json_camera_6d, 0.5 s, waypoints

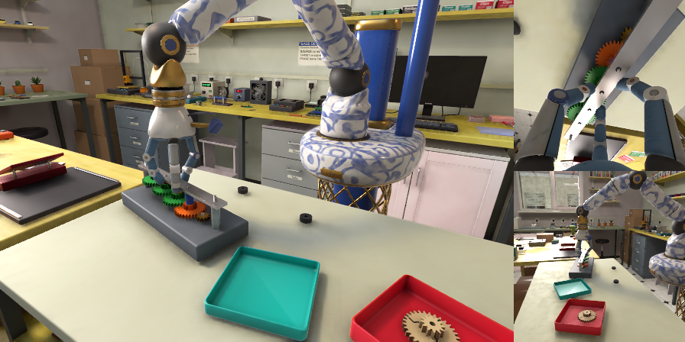R -164 16 608, -1 93 36, -70 25 -67, 41, tips 0 -15 147, 29 19 147, -29 20 148. Camera 327, 1 -93 -36
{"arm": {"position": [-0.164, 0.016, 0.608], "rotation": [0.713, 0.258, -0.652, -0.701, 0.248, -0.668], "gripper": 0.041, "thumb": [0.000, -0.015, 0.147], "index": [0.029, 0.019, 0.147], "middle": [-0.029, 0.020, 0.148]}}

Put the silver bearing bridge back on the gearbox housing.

{"arm": {"position": [-0.164, 0.016, 0.608], "rotation": [0.713, 0.258, -0.652, -0.701, 0.248, -0.668], "gripper": 0.071, "thumb": [0.000, -0.025, 0.146], "index": [0.046, 0.028, 0.147], "middle": [-0.046, 0.028, 0.148]}}
